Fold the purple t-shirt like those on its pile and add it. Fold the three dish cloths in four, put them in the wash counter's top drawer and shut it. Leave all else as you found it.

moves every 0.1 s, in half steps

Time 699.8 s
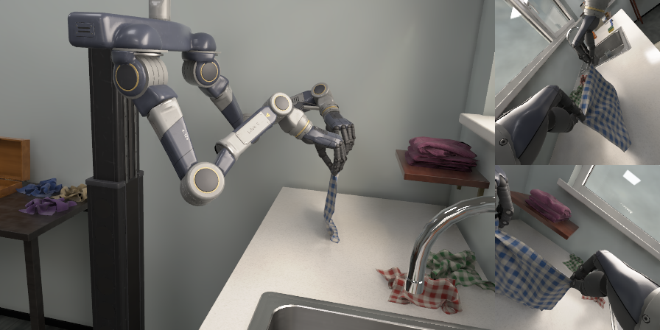C515 R562577545531595506594470485000t517544625i522551626m508550626r487547621l472549610e476577497 L576577597516595475479528594000t507448620i521456623m500444629r487453622l473451609e502570654

R461530508498500492500 L461528508498500492500
R458528509498500492500 L457526508498500492500
R455526509498500492500 L456526510499500494500
R453526509498500492500e441528511 L454526511498502492500
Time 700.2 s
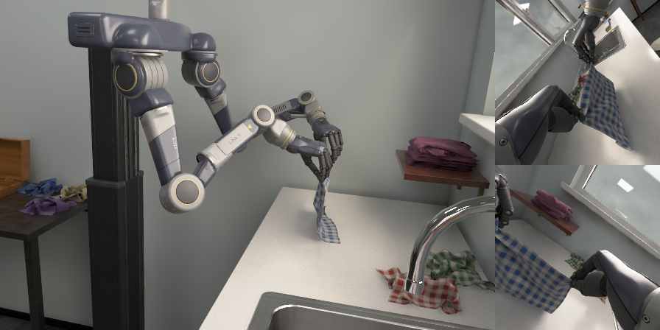C515 R554583547537593505592464486000t517544625i522551626m508550626r487547621l472549610e463584500 L567583600522594474481531593000t507447620i521457623m500444629r487453622l473451609e490579653

R453528509496500493500 L453526509498502492500
R453526509496500493500 L453526509498500492500
R456526510498500492500 L455526509499500494500
R458528509498500492500 L458526509499500494500
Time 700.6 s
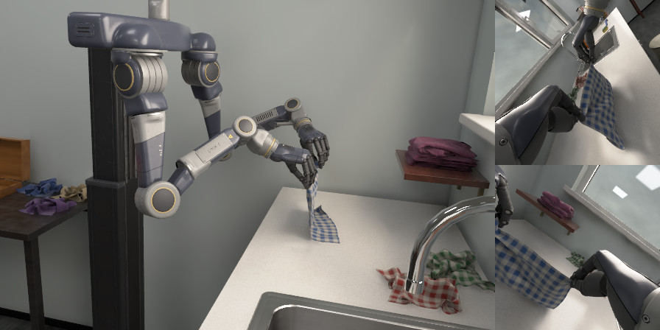C515 R545589549542591504590459487000t517544625i522551626m508550626r487547621l472549610e448590505 L558589602527592472483533593000t507447620i521457623m500444629r487453622l473451609e478586647

R458530509498500492500 L458528509498500492500
R458530509498500492500 L460528509498500492500
R460528509498500492500 L460528509498500492500
R461528510498500492500 L461528510498500492500
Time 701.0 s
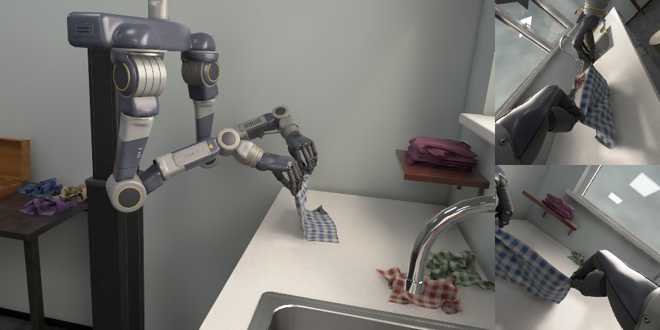C515 R536595551547588502587453487000t517544625i522551626m508550626r487547621l472549610e424592522 L550595604533590471485536592000t507447620i521457623m500444629r487453622l473451609e466591636

R460530509498500492500 L460530509497502495500
R461532508498500492500 L461530508499502494500
R461530508498500492500 L463528507499500494500
R463528507498500492500e435462545 L463526507499500494500
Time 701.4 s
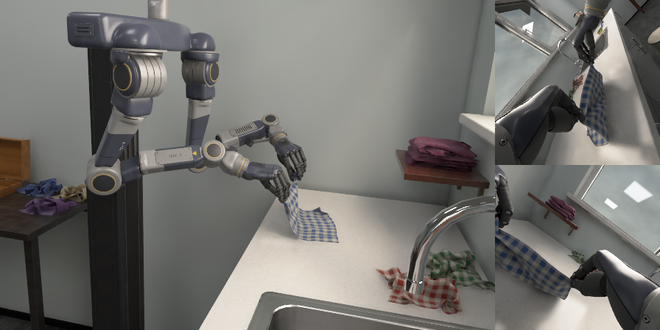C515 R528602553552585501585448488000t517544625i522551626m508550626r487547621l472549610e406585535 L542602606538587469487538592000t507447620i521457623m500444629r487453622l473451609e458593623

R465526506498500492500e446462544 L466524508499500494500
R470524506499502494500e457462539 L470522506499500494500
R474518506500502496500e468464536 L474520506500500496500
R478516504498500496500e476466536 L478516506498500496500
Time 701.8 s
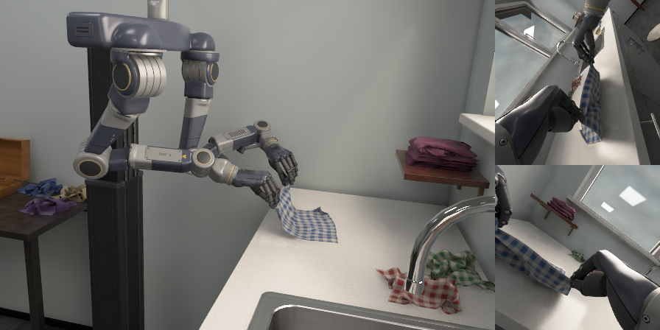C515 R522607555556583500582444488000t517544625i522551626m508550626r487547621l472549610e396576544 L536607607542585469489539591000t507447620i521457623m500444629r487453622l473451609e454592611

R483514502498500496500e481472534 L481512503
R486510503e487478529 L486510503499500498500
R490506503501498497500e492486515 L489506501
R494504501 L494504501
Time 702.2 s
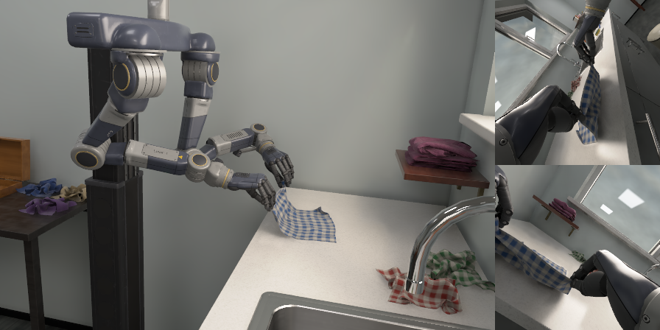C515 R520609555558582500581443489000t517544625i522551626m508550626r487547621l472549610e393572550 L533609608543585468489540591000t507447620i521457623m500444629r487453622l473451609e453591607

hold
hold
hold
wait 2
L497498499501500497500
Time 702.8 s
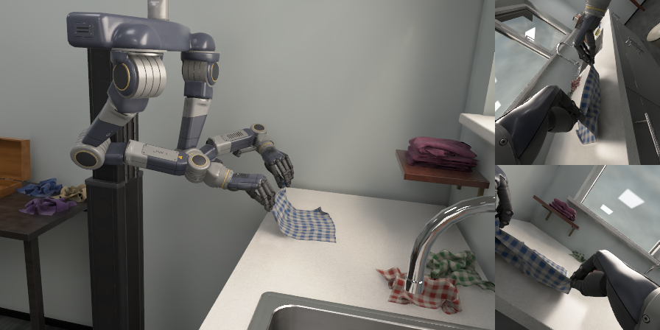C515 R520609555558582500581443489000t517544625i522551626m508549626r487547621l472549610e393571549 L533609608543585468489540591000t507447620i521457623m500444629r487453622l473451609e453591607

hold
hold
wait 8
L499500498
R499498498
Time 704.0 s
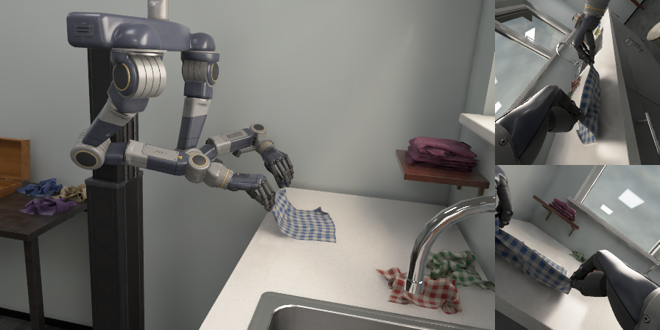C515 R520609555558582500581443489000t517544625i522551626m508549626r487547621l472549610e393571549 L533609608543584468489540591000t507447620i521457623m500444629r487453622l473451609e453591606

L499498498 B499501500
hold
R497500499
hold
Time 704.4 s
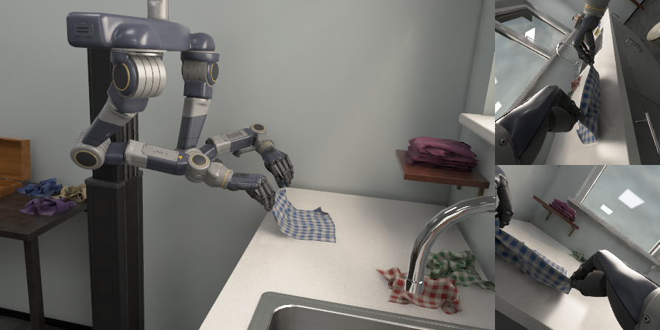C515 R520609556558582500581443489000t517544625i522551626m508549626r487547621l472549610e393571550 L533609608543584468489540591000t507447620i521457623m500444629r487453622l473451609e453591607

hold
hold
hold
hold
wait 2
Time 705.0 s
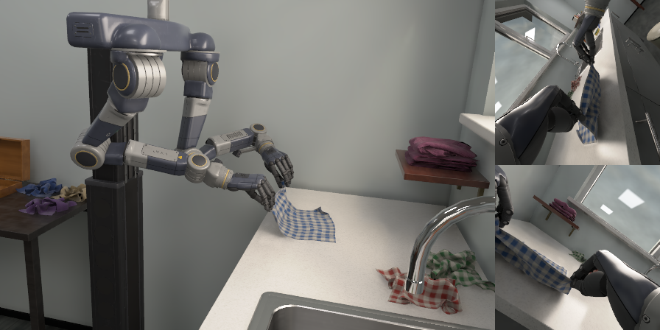C515 R520609555558582500581443489000t517544625i522551626m508549626r487547621l472549610e392571550 L533609608543584468489540591000t507447620i521457623m500444629r487453622l473451609e453591607

hold
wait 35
R493506499499500498500 L494504501499500498500
R487514502498500496500e492504479 L487512502498500496500
R480524505499500494500e490524434 L481522503499500494500
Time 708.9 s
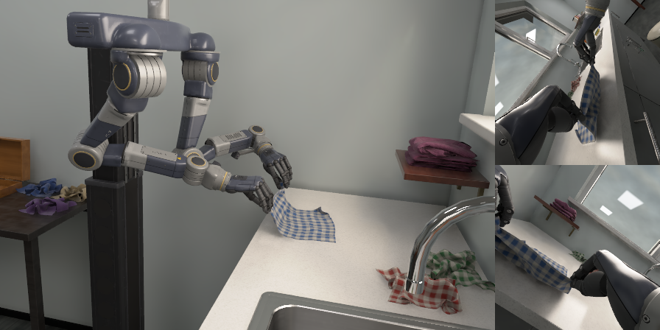C515 R518611556559581500580442489000t517544625i522551626m508549626r487547621l472549610e392572548 L532611609545583468490541591000t507447620i521457623m500444629r487453622l473451609e452591605

R476528505498500492500e495536402 L477528502498500492500
R475530503497500490500e500530409 L472532502497500490500e489492477
R475532503499502489500 L473534504498500492500
R476534505500502491500 L474534506498500492500
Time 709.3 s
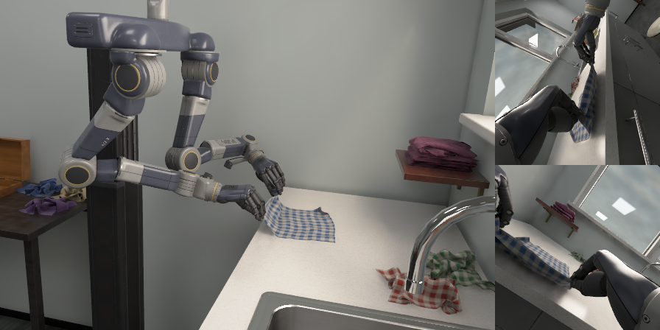C515 R513618557565576498576435490000t517544625i522551626m508549626r487547621l472549610e391578529 L527618609550580466493543590000t508447620i521457623m500444629r487453622l473451609e450589599

R475534508498500492500 L475534508498500492500
R475534508496500491500 L475532508497500490500
R476532505498500492500 L477530507498500492500
R479524503499500494500 L480524505499502494500e493498499
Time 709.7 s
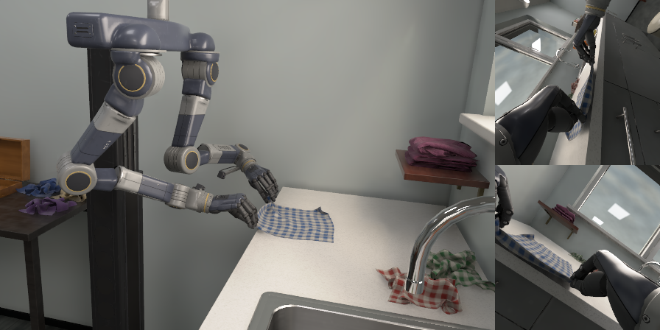C515 R508625558569572498572431491000t517544625i522551626m508549626r487547621l472549610e393580520 L522625611555576465495545589000t508447620i521457623m500444629r487453622l473451609e450588596

R486516503498500496500 L486518503500502496500e491500504
L492508502e495500503
hold
hold
R497500499
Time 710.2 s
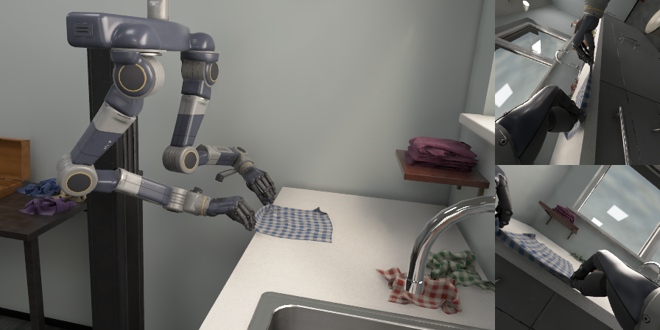C515 R507626558570571497571430491000t517544625i522551626m508549626r487547621l472549610e394581519 L521626611556575465497545589000t508447620i521457623m500444629r487453622l473451609e449588596

hold
hold
L500500500
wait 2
L498500501
hold
R500500500501500497500
hold
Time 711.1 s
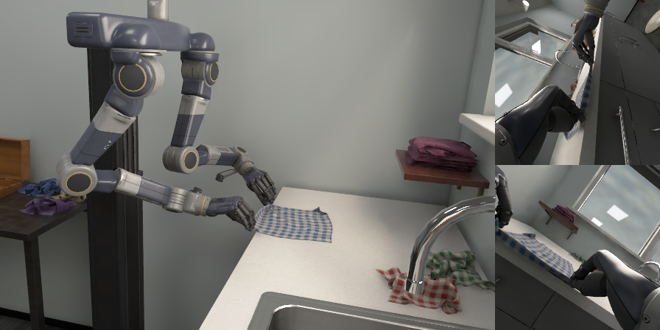C515 R507626558571571497570430491000t517544625i522551626m508549626r487547621l472549610e394581518 L521626611556575465497545589000t508447620i521457623m500444629r487453622l473451609e449588596

Lt511479487i498512493m505518490r500498500l499498501
Lt509498498i500494501m504506494r500492500l499493501
Lt506519504i501480504m504492498r499480502l499483500
Lt505526505i501476503m503493497r500486500l500485500
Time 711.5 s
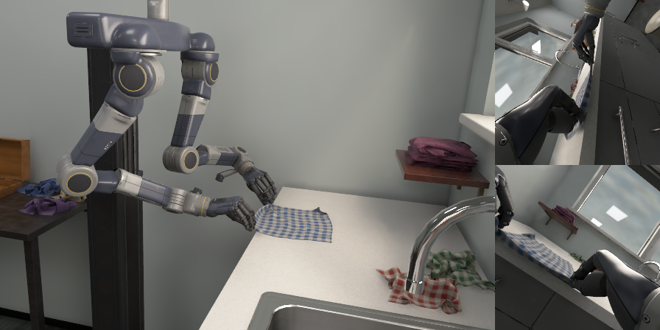C515 R507626558571571497570429491000t517544625i522551626m508549626r487547621l472549610e394581518 L521626611556575465497545589000t508447618i521456622m502440628r487444622l472444610e449588596

Lt506531507i500475503m502492498r501492499l500491500
Lt506520503i499486500m502495498r501496499l501494500
Lt503505501i500496500m501498499
Lt501498500i500501501
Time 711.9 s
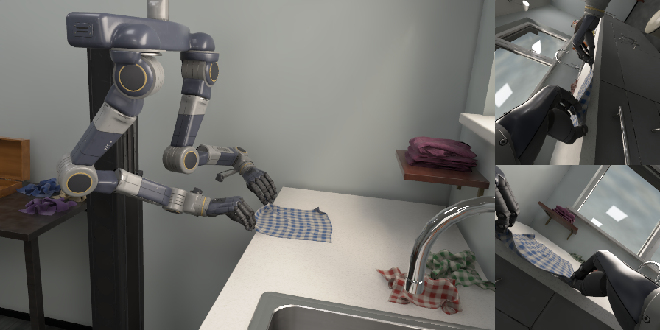C515 R507626558571571497570429491000t517544625i522551626m508549626r487547621l472549610e394581518 L521626611556575465497545589030t516476625i521431625m504433625r488434622l472432610e449588596

Li500503500m500501500
Lt499498500i500502500
hold
L498500501498498501500
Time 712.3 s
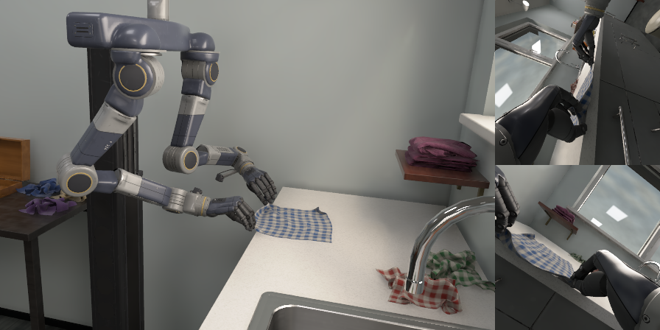C515 R507626558571571497570429491000t517544625i522551626m508549626r487547621l472549610e394581518 L521626611556575465497545589025t515473625i521433625m504434625r488433622l472431610e449588596

hold
hold
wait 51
L497496504t500504500i500496500m500496500r500496500l500496500
L495492507t500505500i500495500m500495500r500495500l500495500
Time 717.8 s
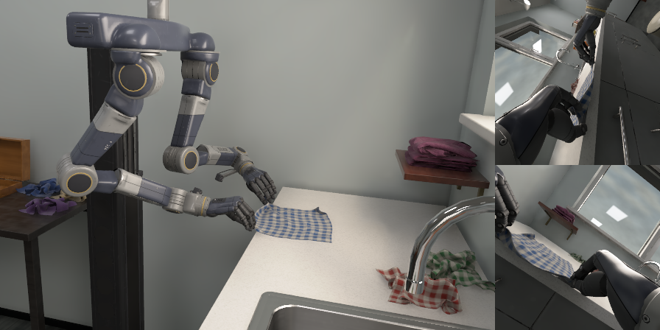C515 R507626558571571497570429491000t517544625i522551626m508549626r487547621l472549610e394581518 L520626612556575465496545589029t515475625i521431625m504432625r488431622l472429610e449588596

L492488511
L490486512
L489484514
L489484514
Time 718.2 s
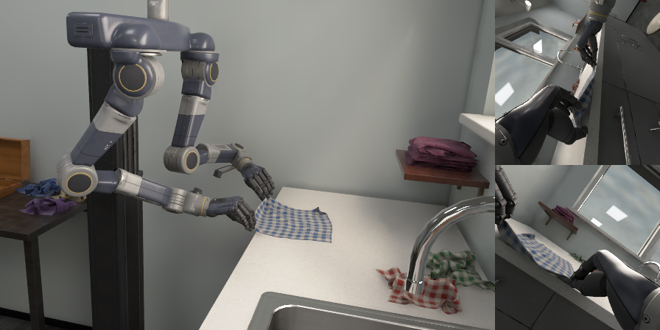C515 R507626558571571497570429491000t517544625i522551626m508549626r487547621l472549610e394581518 L518623614556575465496545589034t515478625i521429625m504429625r488428622l472426610e449588597

L489486514
L491486513
L492488511e495502509
L492490506e493502508
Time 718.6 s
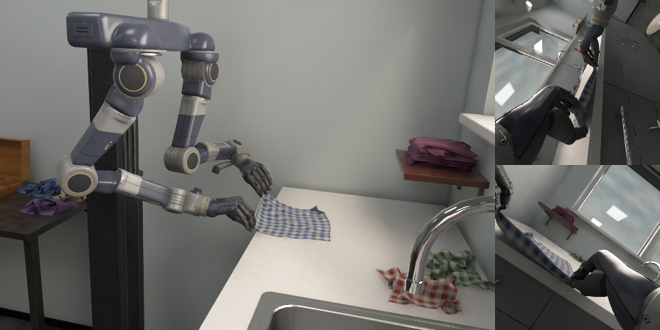C515 R507626558571571497570429491000t517544625i522551626m508549626r487547621l472549610e394581518 L517620617556575465496545589035t515478625i521428625m504428625r488428622l472426610e450588598

hold
L498498501
L500500500
hold
L500500500
L505504497i500501500
L511508495
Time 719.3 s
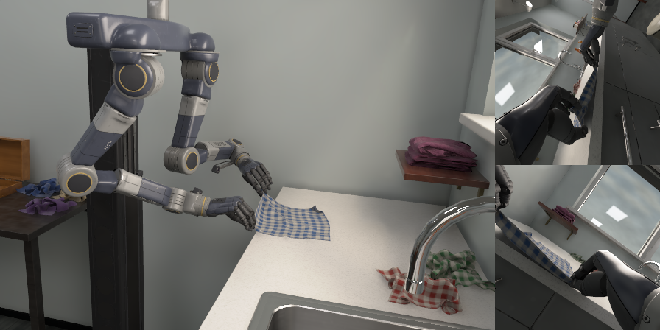C515 R507626558571571497570429491000t517544625i522551626m508549626r487547621l472549610e394581518 L517620617556575465496545589035t515478625i521429625m504428625r488428622l472426610e449588598

L516510492
L518512491
L515510490
L513508494i500499500
